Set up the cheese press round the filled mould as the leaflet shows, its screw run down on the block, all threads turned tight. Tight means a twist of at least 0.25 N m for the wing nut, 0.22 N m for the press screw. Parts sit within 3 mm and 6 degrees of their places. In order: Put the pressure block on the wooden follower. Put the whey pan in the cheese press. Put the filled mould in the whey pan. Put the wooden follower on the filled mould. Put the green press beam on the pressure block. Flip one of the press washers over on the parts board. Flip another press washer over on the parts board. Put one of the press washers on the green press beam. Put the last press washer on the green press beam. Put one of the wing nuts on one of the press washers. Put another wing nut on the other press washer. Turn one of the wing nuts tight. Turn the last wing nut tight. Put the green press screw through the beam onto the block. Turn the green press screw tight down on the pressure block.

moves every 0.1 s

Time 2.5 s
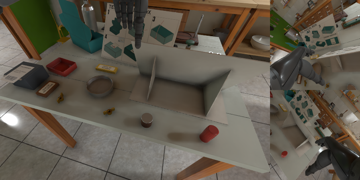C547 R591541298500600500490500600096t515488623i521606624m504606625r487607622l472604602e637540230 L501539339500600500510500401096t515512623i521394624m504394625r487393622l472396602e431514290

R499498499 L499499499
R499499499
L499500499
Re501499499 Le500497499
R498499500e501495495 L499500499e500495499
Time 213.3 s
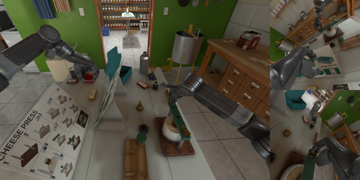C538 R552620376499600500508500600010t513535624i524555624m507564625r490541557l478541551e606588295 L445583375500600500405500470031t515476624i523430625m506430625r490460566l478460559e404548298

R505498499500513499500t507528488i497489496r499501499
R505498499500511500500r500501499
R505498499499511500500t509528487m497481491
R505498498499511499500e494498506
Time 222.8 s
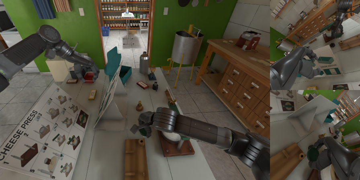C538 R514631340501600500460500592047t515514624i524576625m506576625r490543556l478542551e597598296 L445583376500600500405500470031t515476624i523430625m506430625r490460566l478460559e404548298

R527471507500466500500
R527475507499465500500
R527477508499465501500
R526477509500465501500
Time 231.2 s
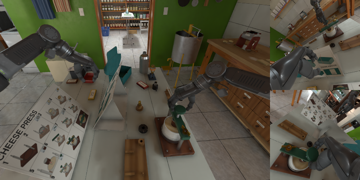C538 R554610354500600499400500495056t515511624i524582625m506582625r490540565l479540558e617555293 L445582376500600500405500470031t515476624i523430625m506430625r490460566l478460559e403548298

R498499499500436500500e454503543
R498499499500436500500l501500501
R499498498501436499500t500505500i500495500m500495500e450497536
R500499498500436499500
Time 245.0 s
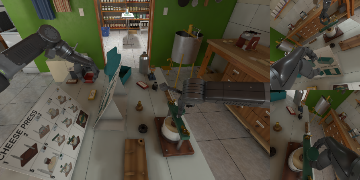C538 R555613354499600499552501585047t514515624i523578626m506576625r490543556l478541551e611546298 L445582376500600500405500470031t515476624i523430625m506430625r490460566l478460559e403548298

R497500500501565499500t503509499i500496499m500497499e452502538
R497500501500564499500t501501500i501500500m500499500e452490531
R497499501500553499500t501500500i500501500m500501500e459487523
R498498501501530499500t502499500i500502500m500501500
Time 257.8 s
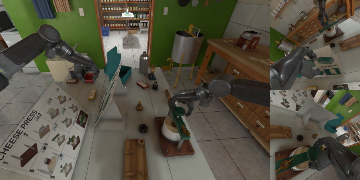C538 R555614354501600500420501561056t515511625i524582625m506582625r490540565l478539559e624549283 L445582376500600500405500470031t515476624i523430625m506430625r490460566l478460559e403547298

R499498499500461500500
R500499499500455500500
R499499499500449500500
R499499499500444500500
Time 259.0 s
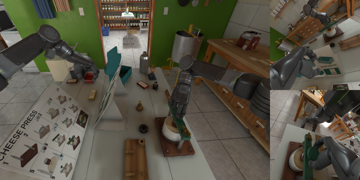C538 R555614354500600500453501412051t515515625i524582625m506581625r490540566l478539559e597557309 L445583375500600500405500470031t515476624i523430625m506430625r490460566l478460559e404547297

R503500498500565500500t501518497i499489499m500490498r500500497
R502499499501565500500t502519496m500490498l501501497e547496462
R501499499501564500500t503520496i499489499m499488498r500500497
R501499499501560500500t504519496m499488497r500500497l501500498
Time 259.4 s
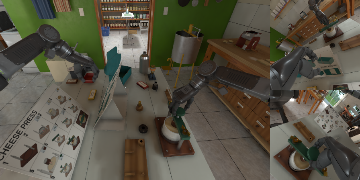C538 R555614354501600500405501470047t514518624i524580625m507580625r490540563l479540556e614556296 L445582375500600500405500470031t515476624i523430625m506430625r490460566l478460559e403547297

R500499499501556500500l500500498e530490465
R500498499501550501500r500500497l500500498
R500498499501544501500
R500498499501539500500t502520496r500501497l500501498e509489485
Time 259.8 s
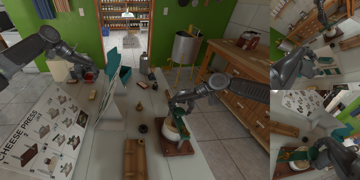C538 R555615354501600499413501549047t515517624i524580626m506578625r490540559l479540554e624553284 L445583376500600500405500470031t515476624i523430625m506430625r490460566l478460559e403548298

R499498499501537500500
R499499499501537500500e502488495
R499499499501536500500m501490498r500501499l500501498
R499499499500536500500
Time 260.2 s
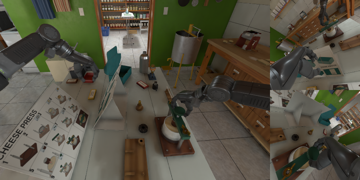C538 R555614354501600500447500585047t516517624i524579626m506578625r490541557l478541552e625548282 L445582376500600500405500470031t515476624i523430625m506430625r490460566l478460559e403547298

R499499500500539500500
R499499500501545500500t501519496m500491498r499501499
R499499500501549500500e480495527
R499499501500555500500t501518497i498492499m500492499r500501499
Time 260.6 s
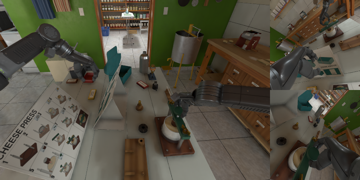C538 R555614354500600500504500600047t515516624i524578626m506577625r490542556l478542551e620547288 L445582376500600500405500470031t515476624i523430625m506430625r490460566l478460559e403547298

R499499501500560500500m500493499
R500499501500564499500t502518497m500494499e456499543
R500499501500564499500t503515498i499495499m500496499
R500499501500565499500t502506500i500499500m500498500e454500534
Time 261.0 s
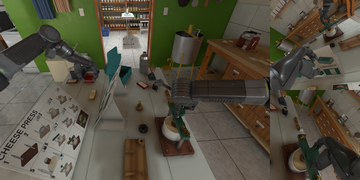C538 R555615354500600500578500563047t513514624i523577625m506577625r490543556l478542551e605547304 L445582376500600500405500470031t515476624i523430625m506430625r490460566l478460559e404548298

R500500500500562499500t501500500i500501500m500501500e455489527
R500499500500542499500t502500500i500502500m500502500e466483517
R500498500500520500500t503499500i500503500m500502500
R501498498499505500500t502499500i500504500m500502500
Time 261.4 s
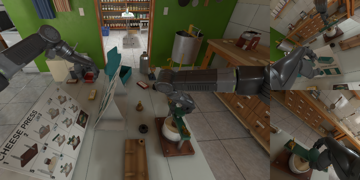C538 R555615354501600501600499509052t513512624i524579625m506579626r490543556l478542551e592543311 L445583375500600500405500470031t515476624i523430625m506430625r490460566l478460559e404548297

Rt501498500m500503500
Rt500498500
R500500498499490501500m500501500
R499500498499469501500
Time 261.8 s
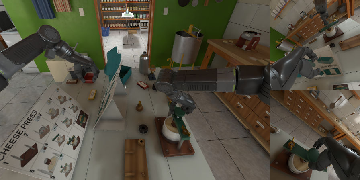C538 R555615354500600500599500512057t514510624i524582625m506582626r490543556l478542551e592543311 L445583375500600500405500470031t515476624i523430625m506430625r490460566l478460559e403548298

R500499497499451501500t500501500r500499502l500499501
R500498497500444501500t501501500r500498506l501498505e534493476
R500498498500444501500r500500505l500498504
R500499499500444500500t501501500r500499503l501499506
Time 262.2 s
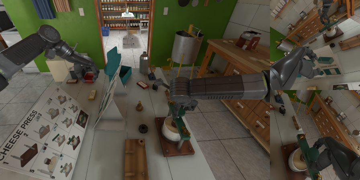C538 R555615353500600499566501575056t515511624i524582625m506581626r490541561l478540554e606541302 L445582375500600500405500470031t515476624i523430625m506430625r490460566l478460559e403548298

R500499499501444500500r500500502e539505464
R500499499501444501500l501499504
R500498499500447501500r500500502l500500502
R501498499500453501500r500500502e522505473
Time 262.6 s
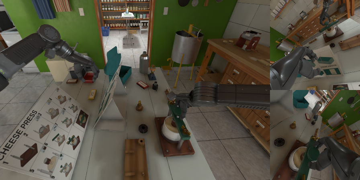C538 R555614353501600498496502600055t515511624i524582625m506581626r490541563l479539559e620543288 L445582376500600500405500470031t515476624i523430625m506430625r490460566l478460559e403547298

R500499499500457502500l500500501
R500499500500461502500r500500502
R500499500500464501500
R500498500501465501500m501500500
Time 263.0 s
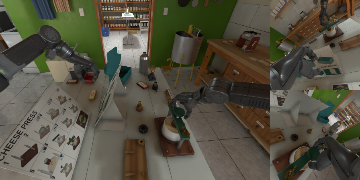C538 R555615353501600498443502582056t515511624i524582625m506582626r490541565l479539560e624545283 L445583376500600500405500470031t515476624i523430625m506430625r490460566l478460559e403548298

R499498500501465501500t500505500i500496500m500495500r500499501e501517502
R500498500501463500500i500495500e499524506
R500499499500460500500t500505500i500495500m500495500e494526512 Le501501501
R499499498500468501500i500498500m500498499
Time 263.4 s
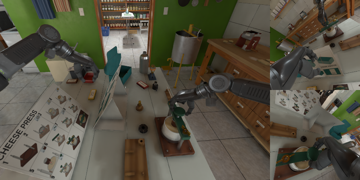C538 R555614354501600499410501544050t515515624i524580625m506579626r490540566l479539560e623552285 L445582376500600500405500470031t515476624i523430625m506430625r490460566l478460559e403547298

R499499497500482501500t500510499i500494499m500494498r500501498l500500498
Rt501518497i499491499m500491497r500500497l501500497
Rt501520497i499490499m500490498
Rt502520496i499489498m500488497r500500497l501501497
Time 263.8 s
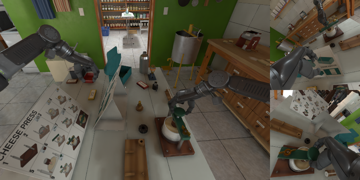C538 R555615353500600499404500529047t514517624i524579625m505578625r491540563l479539557e622554286 L445583375500600500405500470031t515476624i523430625m506430625r490460566l478460559e403548297

Rt502522495i499487498m500487497r500500497
R499498499l500500498
R498498499t503526494i499486498m501485496r500500497l500500498
Rt503530492i499484497m500484495l500500498
R499498499500503500500t503531492r499500497l500501498
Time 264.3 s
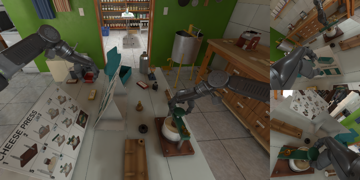C538 R555615353500600499404500529046t515517624i524578625m506578625r491540559l479540554e622554286 L445582375500600500405500470031t515476624i523430625m506430625r490460566l478460559e403548297

R499498499501516499500r499501498l500501498
R499498499501531499500m500484496
R499498499501538500500
R499498499501538500500t504531492r500501499l500501499
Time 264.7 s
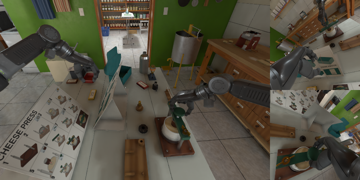C538 R555615354501600500420501560046t514517624i524578625m506577625r490541557l479541552e624552283 L445582375500600500405500470031t515476624i523430625m506430625r490460566l478460559e403548298

R499498499501529500500
R499498499500519500500
R499498499500512500500t504530493i498485498m500485496r500501499
R499498499500510500500
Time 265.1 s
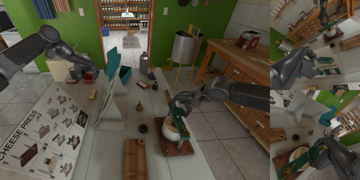C538 R555615354501600500442501581046t515516624i524578625m506577625r490542556l478542551e625551282 L445583376500600500405500470031t515476624i523430625m506430625r490460566l478460559e403548298

R499498499500510500500t504529493i498486498m500486496r500501499
R499498499500510500500t504528493i498487498
R499498499500510500500t504527494m500487497
R499498499500510500500t503526494
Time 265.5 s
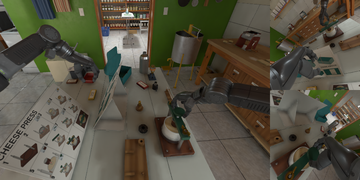C538 R555615354500600500454500589046t515516624i524578625m506577625r490543556l478542551e625551282 L445583376500600500405500470031t515476624i523430625m506430625r490460566l478460559e403548298

R498498499500510500500
R499498499501510500500
R499498499501510500500
R499498499500510500500
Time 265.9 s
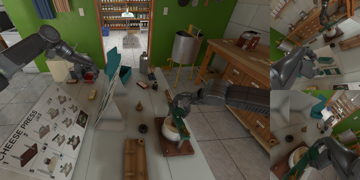C538 R555615354500600500467500594046t515516624i524578625m506577626r490543556l478542551e624552283 L445583376500600500405500470031t515476624i523430625m506430625r490460566l478460559e403548298

R498498499500510500500
R499498499500510500500
R499498499500510500500t503525494i498488498m500488496
R499498500500510500500
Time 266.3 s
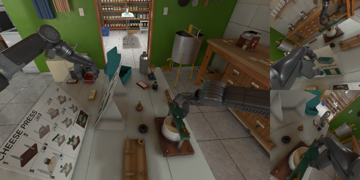C538 R555615354500600500480500598046t515516624i524578625m506577626r490543556l478542551e623552284 L445583376500600500405500470031t515476624i523430625m506430625r490460566l478460559e403548298

R499498500501510500500
R499497499501510499500t504528494i498487498
R499497499500510499500t504530493m500487497
R499498499500510500500
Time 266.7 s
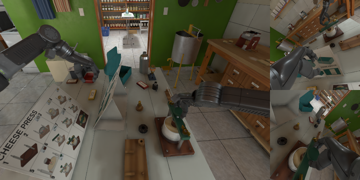C538 R555615354500600500494500600046t515516624i523577625m506577625r490543556l478542551e622552286 L445583376500600500405500470031t515476624i523430625m506430625r490460566l478460559e403548298

R499498499500510500500
R499497499500510500500e493497508
R499498500500510500500
R499498500501510500500
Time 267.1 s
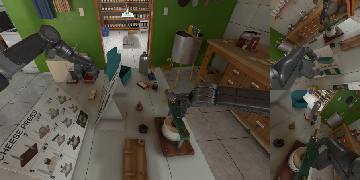C538 R555615354500600500508500600046t515516624i523577625m506576626r490543556l478542551e620552289 L445583376500600500405500470031t515476624i523430625m506430625r490460566l478460559e403548298

R499498499500510500500t503528493m500488496
R499498499500510500500
R499498500500510499500
R499497499500510499500
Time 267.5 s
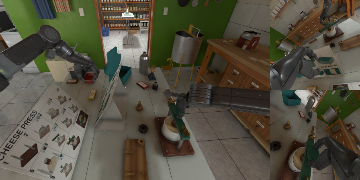C538 R555615354500600500522500598046t515516624i523577625m505576625r490543556l478542551e618552291 L445583376500600500405500470031t515476624i523430625m506430625r490460566l478460559e403548298

R499497499500510500500
R499498499500510500500
R499497500500510500500
R499497500500510500500e492496508
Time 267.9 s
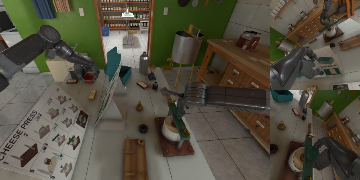C538 R555615354500600500535500594046t515516624i523577625m505577625r490543556l478542551e615552294 L445583376500600500405500470031t515476624i523430625m506430625r490460566l478460559e403548298

R499497499500507500500
hold
hold
hold
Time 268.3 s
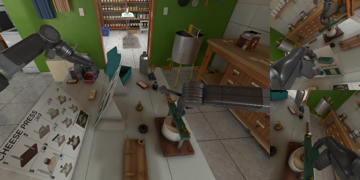C538 R555615353500600500541500591046t515516624i523578625m505577625r490543556l478542551e614551295 L445583376500600500405500470031t515476624i523430625m506430625r490460566l478460559e403548298

R499498500500515500500
R499498500500530500500
R499498500500538499500
R499497500500538499500e471501524
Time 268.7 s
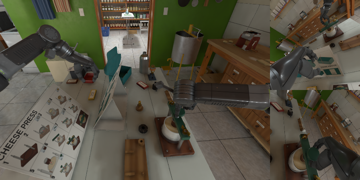C538 R555615354500600500568500574046t514516624i523577625m505577625r490543556l478542551e608552302 L445582376500600500405500470031t515476624i523430625m506430625r490460566l478460559e403548298

R499497500500538500500e472500521
R500497499500539500500e472491519 Le501501500
R500498498500539500500e471484517
R500497498500537499500t510527494e470478515
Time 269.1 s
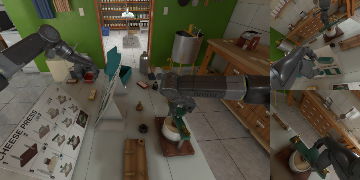C538 R554615354500600501595500530046t509517624i524577625m506578625r490543556l478542551e597549309 L445583375500600500405500470031t515476624i523430625m506430625r490460566l478460559e403548297

R500497498500525500500
Rt513526495
R500499499500497500500t515526495
hold
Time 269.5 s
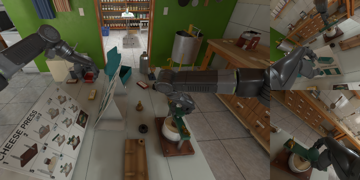C538 R555615353501600501599499512045t509517624i524577625m506577625r490543556l478542551e593546311 L445582375500600500405500470031t515476624i523430625m506430625r490460566l478460559e403547298

Rt515526494m500488497
hold
hold
R500499500500500500500t515526494
hold
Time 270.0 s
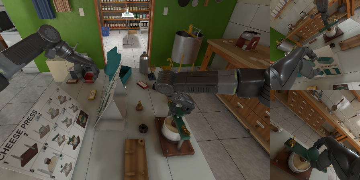C538 R555615353501600500599499514046t511517624i524578625m506577625r490543556l478542551e593546311 L445582376500600500405500470031t515476624i523430625m506430625r490460566l478460559e403548298

hold
Rt516526494
Rt512520496i498490498m499491498
Rt504507500i499497500m500497500
Rt500499500i500501500m500501500
Rt500499500i500501500
